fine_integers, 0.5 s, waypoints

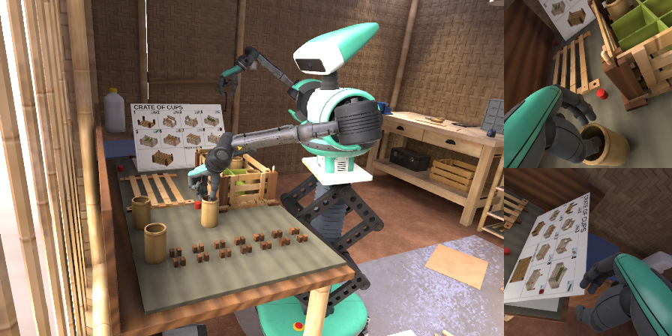R 389 -423 334, 0 0 -100, 100 1 0, 24, tips 15 27 124, 24 67 125, 6 66 126, -10 40 66, -21 39 60. L 487 260 92, 1 -1 -100, -52 85 -2, 23, tips 15 -28 125, 24 -66 125, 6 -66 125, -10 -40 66, -21 -39 59. Base. Camera 507 1180 512, -15 -93 -32, -99 14 8
38876,-42313,33422,-22145,-22279,-20,2403,1480,2739,12450,2367,6653,12550,597,6631,12554,-994,3978,6640,-2149,3887,5984,48667,26000,9172,-8503,30168,-218,2347,1489,-2759,12464,2371,-6595,12518,623,-6617,12540,-1008,-3977,6612,-2108,-3884,5943,0,0,0

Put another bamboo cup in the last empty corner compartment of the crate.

38858,-42278,33339,-22127,-22326,24,2385,1478,2749,12450,2371,6658,12548,511,6683,12605,-1001,4031,6616,-2069,3861,5987,48625,26005,9152,-8502,30162,-223,347,1635,-4235,12278,2124,-5581,12255,373,-6048,12608,-1017,-3995,6649,-2075,-3885,5946,5,36,0
